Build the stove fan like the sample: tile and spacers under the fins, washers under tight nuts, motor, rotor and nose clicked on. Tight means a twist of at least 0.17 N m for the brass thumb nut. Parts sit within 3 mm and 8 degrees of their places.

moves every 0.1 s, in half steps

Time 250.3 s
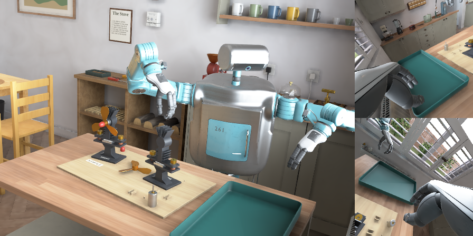C517 R495592569500600500563500422032t515523625i521570625m504571625e464582644 L613629563472594520556499583032t515477625i521430626m504430625e694602620

hold
hold
hold
R498522494t500497500i500503500m500503500
R495546487t500491500i500509500m500509500
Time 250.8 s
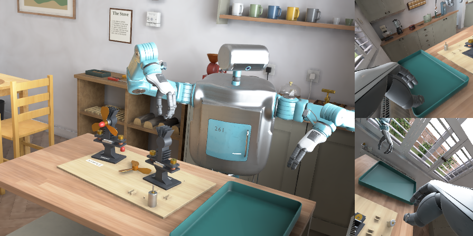C517 R494593568500600500563500422033t515523625i521571625m504571625e463583644 L613629563472594520556499583032t515477625i521430626m504430625e693602620

R494572479
R492586475
R491596471
R490600469
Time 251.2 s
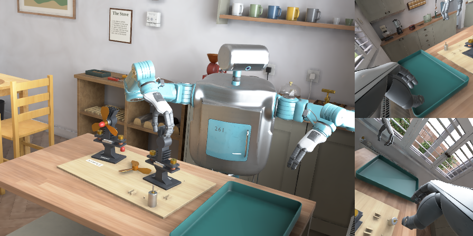C517 R493610563500600500563500422049t515515625i521579625m504579626e461592643 L612629563472594520556499583032t515477625i521430626m504430625e693602620

R489602468e499546496
R489602468e503540492
R491598467
R491590467501502502500
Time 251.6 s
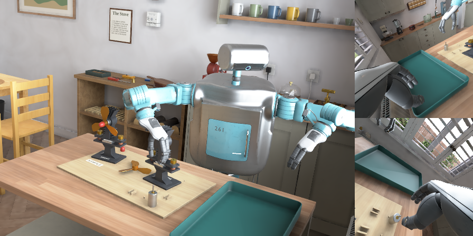C517 R491632556501600500563500422050t515515625i521579625m504580626e462601641 L612629563472594520556499583032t515477625i521430626m504430625e693602620

R492578475
R493566483
R496550491
R499536496
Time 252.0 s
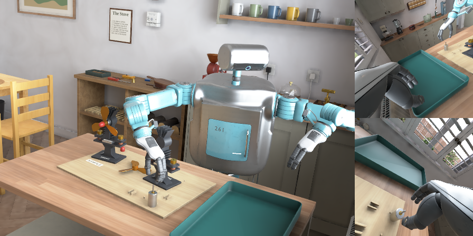C517 R490646552500600501562501422050t515515625i521579625m504580626e465608639 L612629563472594520556499583032t515477625i521430626m504430625e693602620

R499520498
hold
hold
hold
hold
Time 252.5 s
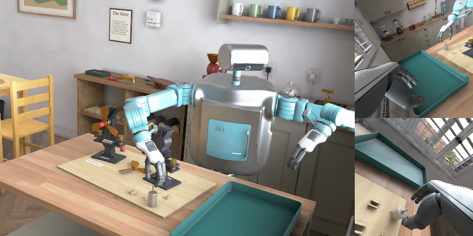C517 R489648552500600501562501422050t515515625i521579625m504580626e465609639 L612629563472594520556499583032t515477625i521430626m504430625e693602620

R503522501498500501500
R504546500
R503556501
R502550499
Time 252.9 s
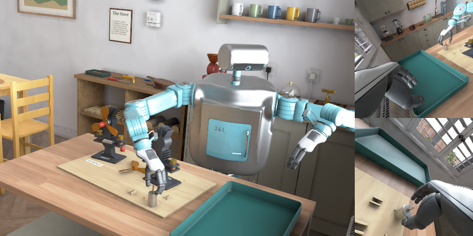C517 R490657552499600500562500422050t515515625i521579625m504580626e465613640 L612629563472594520556499583032t515477625i521430626m504430625e693602620

R500538500
R500528500
R500514500e498500501
hold
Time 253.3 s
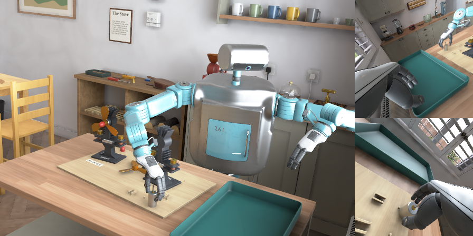C517 R490662552499600500562500422050t515515625i521579625m504580626e465616640 L612629563472594520556499583032t515477625i521430626m504430625e693602620

hold
Rt500505500i500497500m500497500
Rt500507500i500495500m500495500
Ri500495500m500495500
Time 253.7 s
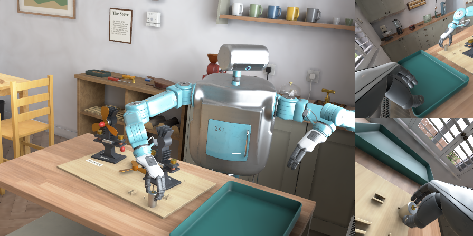C517 R490662552500600500562500422041t515520625i521576625m504576625e465616640 L612629563472594520556499583032t515477625i521430626m504430625e693602620

Rt500505500i500495500m500495500
Rt500505500i500495500m500495500
Rt500505500i500495500m500495500
Rt500505500i500495500m500495500
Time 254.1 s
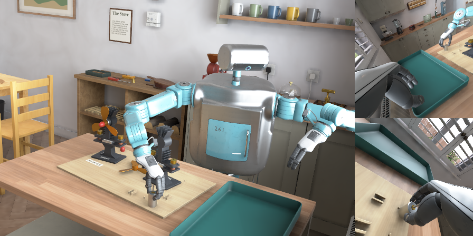C517 R490662552499600500562500422030t515525625i521570625m504570626e465616640 L612629563472594520556499583032t515477625i521430626m504430625e693602620

Rt500505500i500495500m500495500
Rt500501500i500499500m500494500
Rt501506498i500497499m500498499
Rt501516496i500491498m500497498
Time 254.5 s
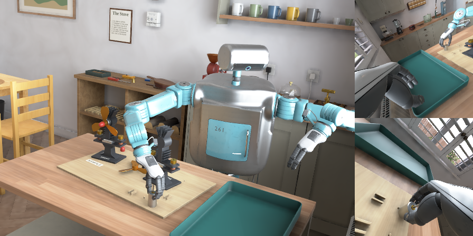C517 R490662552499600500562500422026t515526625i521568625m504567626e465616640 L612629563472594520556499583032t515477625i521430626m504430625e693602620

Rt501520494i500489497m500496497
Rt501518495m500495498
R500496500i499489497m501493498
R500490500
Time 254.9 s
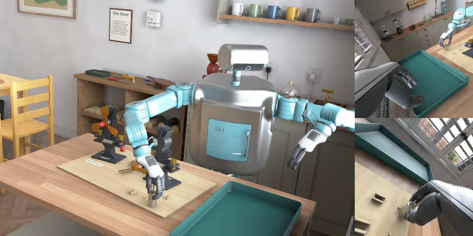C517 R490662552499600500562500422025t515528624i521567625m504568625e465616640 L612629563472594520556499583032t515477625i521430626m504430625e693602620

R500484500
R500480500
R500478500
R500478500t502520494i499486496m500492497
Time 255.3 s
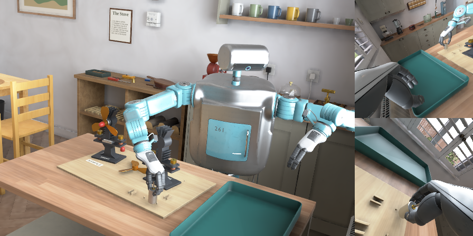C517 R490658552499600500562500422025t515528624i521567625m504568625e465614640 L612629563472594520556499583032t515477625i521430626m504430625e693602620

R500480500t503523493i499485496
R500482500t503524492i499484495m500491497
R500486500
R500490500
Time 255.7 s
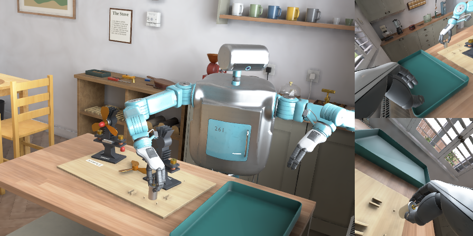C517 R490654552500600500562500422024t515528624i521567625m504567625e464612640 L612629563472594520556499583032t515477625i521430626m504430625e693602620

hold
hold
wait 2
R510482492492498501500
R519460482484496504500
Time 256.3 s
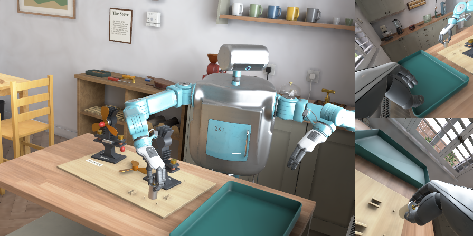C517 R491653551499600498563499422024t515528624i521567625m504567625e464612640 L612629563472594520556499583032t515477625i521430626m504430625e693602620

R530436471478494511500
R538422466474492515500
R546416465473490519500e514460486
R550418468472492522500e516456485
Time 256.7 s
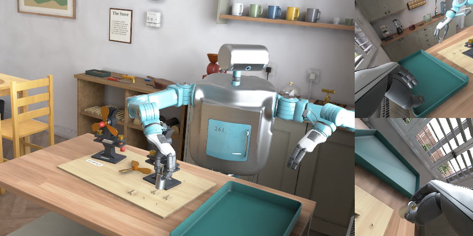C517 R498638544490598480567492427024t515528624i521567625m504567625e466606637 L612629563472594520556499583032t515477625i521430626m504430625e693602620

R554424474471492524500
R556432484471492524500
R559446496470494522500
R560456506468494521500
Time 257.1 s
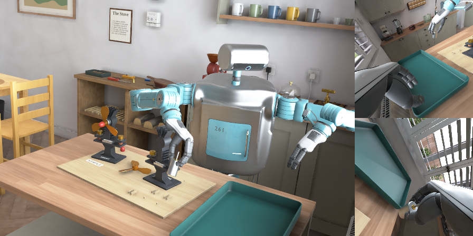C517 R509623540476588460573489432024t515528624i521567625m504567625e469599636 L612629563472594520556499583032t515477625i521430626m504430625e693602620

R562468516467494519500
R564476526466494518500
R568486536465494514500
R566492543466492511500
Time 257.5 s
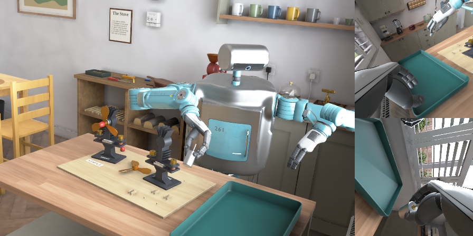C517 R522618544468572438577482439024t515528624i521567625m504567625e467599637 L612629563472594520556499583032t515477625i521430626m504430625e693602620

R566496547465490509500
R567498549465488509500e498528501
R568500553465486509500e500532500
R567498555466482507500e501536502
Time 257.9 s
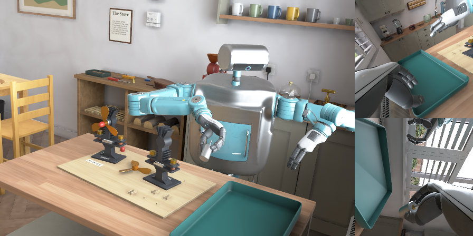C517 R536616554469552420583474451024t515528624i521567625m504567625e466605637 L612629563472594520556499583032t515477625i521430626m504430625e693602620

R563496557469478504500e500538504
R561494556471476503500e500536504
R557492553472474505500e498532505
R555488552474472504500e497526508
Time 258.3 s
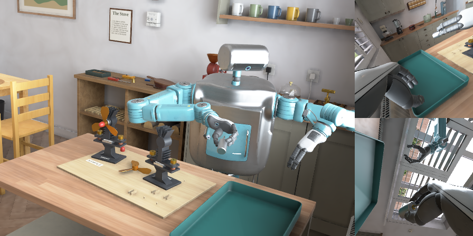C517 R550614566483532407590467473024t515528624i521567625m504567625e466613638 L612629563472594520556499583032t515477625i521430626m504430625e693602620

R552486550476470505500
R550484551476470505500
R549484547476472505500t501523492
R547482544479474506500
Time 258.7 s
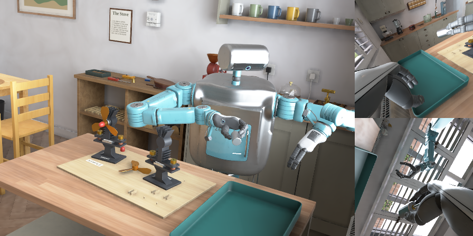C517 R561610576503515401595468498024t515528624i521567625m504567625e466617640 L612629563472594520556499583032t515477625i521430626m504430625e693602620

R541482540480478508500
R535484534481484507500
R527488526484488504500
R520492518490492502500
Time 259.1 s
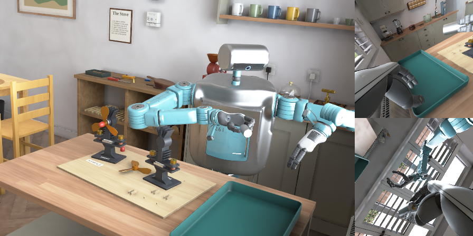C517 R569607583515502401595473514024t515528624i521567625m504567625e467619639 L612629563472594520556499583032t515477625i521430626m504430625e693602620

R511494511494496502500
hold
hold
hold
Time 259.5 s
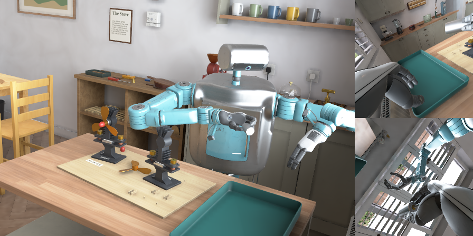C517 R570606585517500401595474516024t515528624i521567625m504567625e468619638 L612629563472594520556499583032t515477625i521430626m504430625e693602620

B500501497
B499503490
B499506480
R500500500 B499510469
